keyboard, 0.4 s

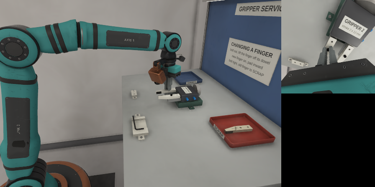R 118 356 710, 0 100 0, 70 0 -71, 9. Base. Camera 1291, -3 47 88, 100 6 0

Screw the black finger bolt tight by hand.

> r1 q25 z15
